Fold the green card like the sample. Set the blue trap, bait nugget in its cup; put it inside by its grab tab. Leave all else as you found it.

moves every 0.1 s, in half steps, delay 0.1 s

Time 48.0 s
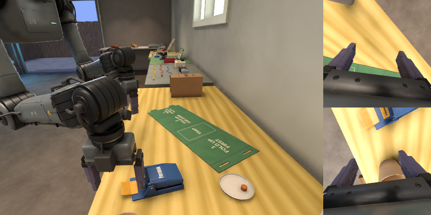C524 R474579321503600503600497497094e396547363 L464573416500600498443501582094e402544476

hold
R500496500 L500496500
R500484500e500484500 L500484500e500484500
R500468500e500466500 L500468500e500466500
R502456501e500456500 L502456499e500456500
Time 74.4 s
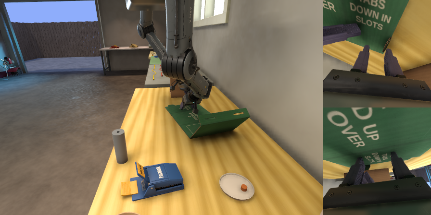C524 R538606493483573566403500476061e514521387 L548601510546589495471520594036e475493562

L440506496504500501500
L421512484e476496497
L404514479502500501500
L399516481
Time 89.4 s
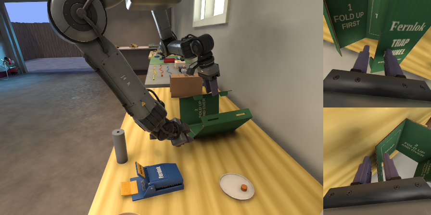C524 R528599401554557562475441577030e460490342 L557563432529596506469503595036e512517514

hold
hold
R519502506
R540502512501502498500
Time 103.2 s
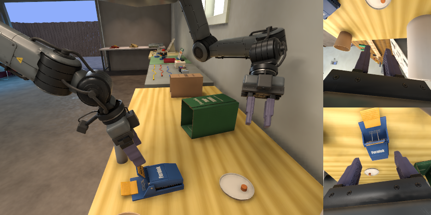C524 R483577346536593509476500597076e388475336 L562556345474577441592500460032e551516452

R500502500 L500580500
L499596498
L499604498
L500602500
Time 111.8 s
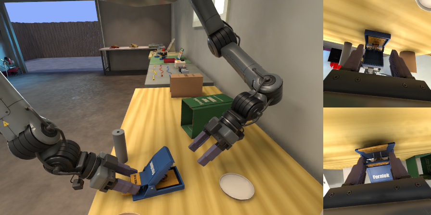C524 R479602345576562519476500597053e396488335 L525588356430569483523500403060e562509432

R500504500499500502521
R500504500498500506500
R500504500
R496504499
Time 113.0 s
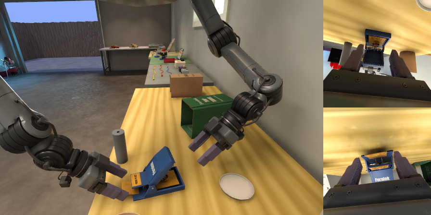C524 R471603343569571517477500597074e393483334 L525588356430569483523500403060e562509432

R500514500 L510482503e517494507
R500524500500500500460 L520462504e531486516
R502518501501500498460 L527454506e538480518
R500504500500500500460 L521454506e537480516
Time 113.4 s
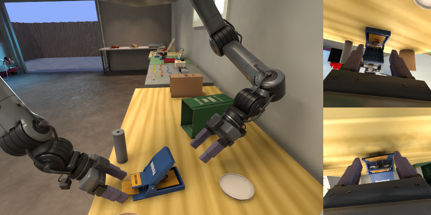C524 R471606343569571516477500597074e394485334 L527584356430570483523500403060e565507434

R498486499500500500460 L519454506e538478514
R498472499500500500460 L519458506e536476511
R500466500500500500490 L511476504
R500468500500500500490 L504492501
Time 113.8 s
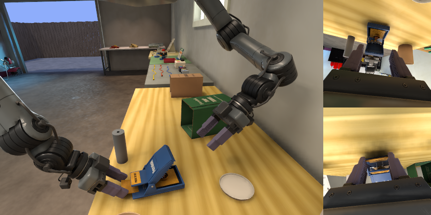C524 R471604343569571517477500597049e393483334 L532576358430570483523500403060e573502438

R500480500500500500490
hold
hold
R500500500501500498500
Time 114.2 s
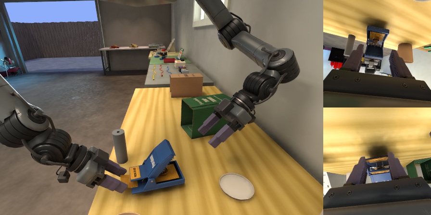C524 R471599343568571516477500597049e391480334 L533573358430569483523500403060e574502438

hold
hold
R500470506
R500442513
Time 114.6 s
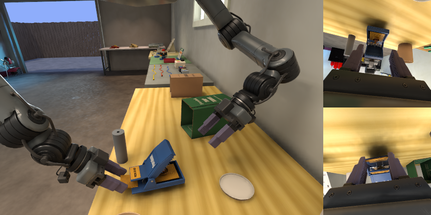C524 R471599343569571516477500597049e391480334 L533573358430569483523500403060e574502438

R499436516499502498500e482450442
R503436518e502456385
R501434517e516462381
R499436523e520468408 L501500498
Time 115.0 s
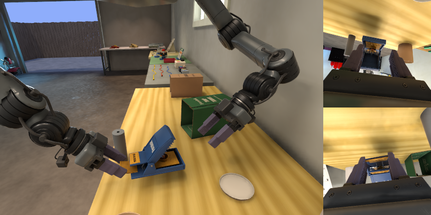C524 R471586346569570515478501598049e388470322 L533574358430569483523500403060e574502438

R499444529500502500500e516478440
R502450534e511486466
R505458544501502498500e508498481
R507464552e506508494
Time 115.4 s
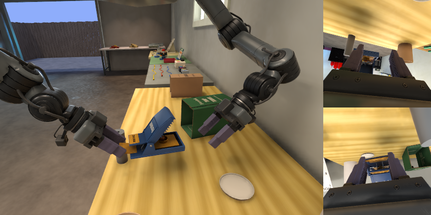C524 R471574351569571514479500598049e391465307 L533573358430569483523500403060e574502438

R508472561e506522506
R509480567501502498500e505532518
R509490578e506544529
R511496585e511554539
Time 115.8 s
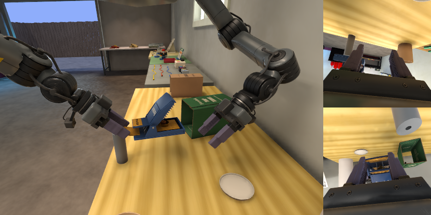C524 R473567365570571514480500598049e393469308 L533574358430569483523500403060e574502438

R513498588e514558544
R512500590e507550559
R509504586502502501500e501538571
R506508581
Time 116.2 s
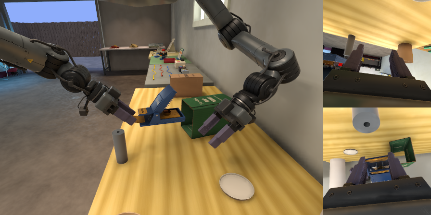C524 R475567384570570513481501598049e395480318 L533574358430569483523500403060e574502438

R503518572501502498500
R501526563
R497536556
R495544549500502500500
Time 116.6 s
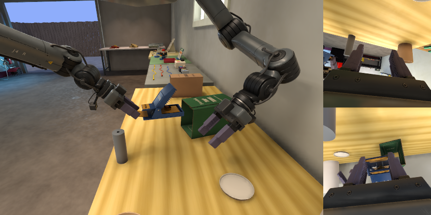C524 R476570400570570512482500598049e395486334 L533574358430569483523500403060e574502438

R490554539
R488562532
R485570527
R486570525500502500500
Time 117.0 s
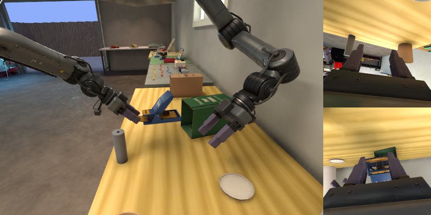C524 R475580409570570512483500599049e399491345 L533574358430569483523500403060e574502438

R487558521
R489542515
R494524506
hold
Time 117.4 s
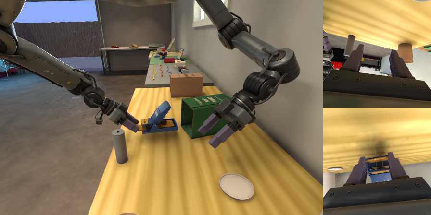C524 R472595414570570511484500599049e404496354 L533574358430569483523500403060e574502438

hold
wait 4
R502498501
hold
hold
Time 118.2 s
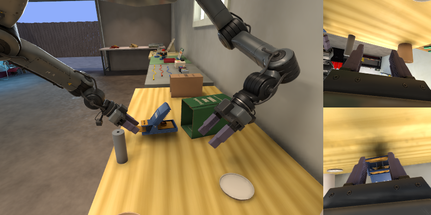C524 R471596414570570511484500599049e404496354 L533574358430569483523500403060e574502438

hold
R538520514501500498500
R574540525501500496500
R597538526501498496500
R591524518501494498500
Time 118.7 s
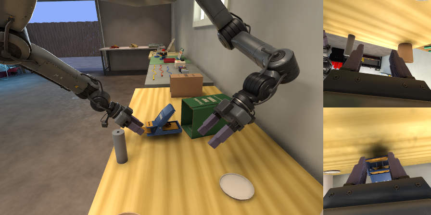C524 R477599416571570511484500599049e410500358 L532574358430569483523500403060e574502438

R589514511500490500500
R593506512500490500500
R595500512500490500500e550532494
R592500514501490498500
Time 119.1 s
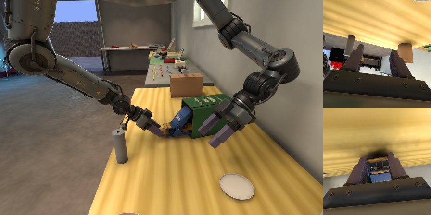C524 R500604420570570515479500598049e421507360 L533574358430569483523500403060e574502438

R589500511501492498500
R585500516500492500500
R580500518
R574500519
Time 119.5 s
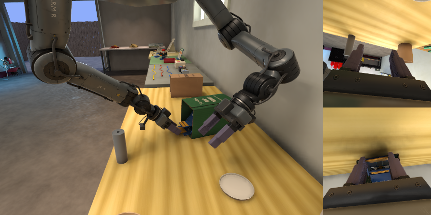C524 R517604423569569519473500596049e432513361 L533574358430569483523500403060e574502438

R559502518
R544506514500500500515
R523504507
hold
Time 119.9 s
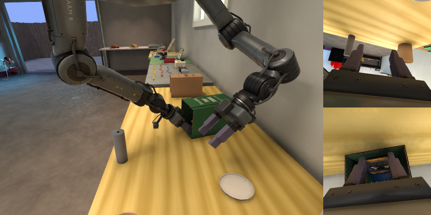C524 R533605427569570520471500596049e443515366 L533574358430569483523500403060e574502438

L498500499
hold
R500500500
hold
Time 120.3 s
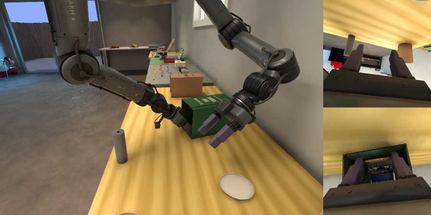C524 R534605427569570520471501596064e443515366 L533574358430569483523500403060e574502438

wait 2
R479496494
R458488487500500500516
R445480483
R445472483
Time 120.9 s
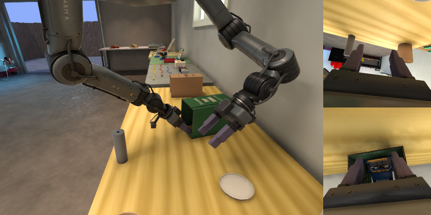C524 R528603425569570520471500596064e439515364 L533574358430569483523500403060e574502438

R439458481
R433448479
R441452482500500500500
R458462487
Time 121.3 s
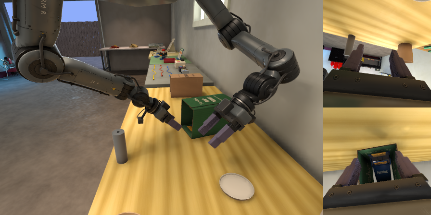C524 R514594421568570520471500596080e425511357 L533573358430569483523500403060e574502438

R479480494
hold
hold
hold
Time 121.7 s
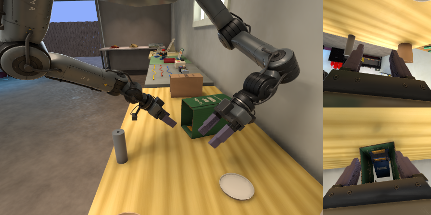C524 R510590420568570521471500596080e419508354 L533574358430569483523500403060e574502438

hold
hold
hold
R500502500
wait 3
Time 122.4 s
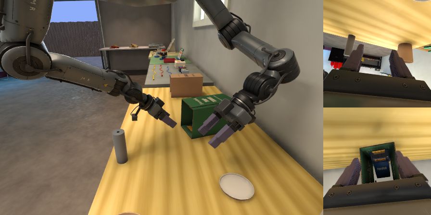C524 R510591420569570520471500596080e419508354 L533573358430569483523500403060e574502438

hold
hold
hold
hold
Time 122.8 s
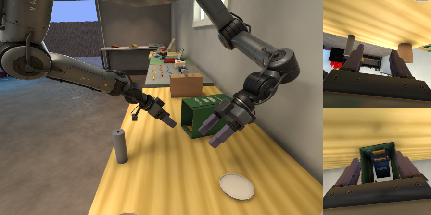C524 R510591420569570520471500596080e419508354 L533573358430569483523500403060e574502438

hold
hold
hold
hold
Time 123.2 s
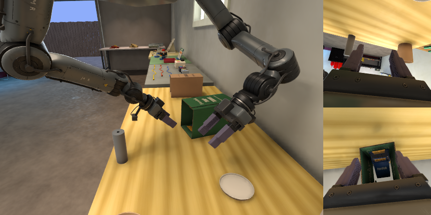C524 R510591420569570520471500596080e419508354 L533573358430569483523500403060e574502438

done
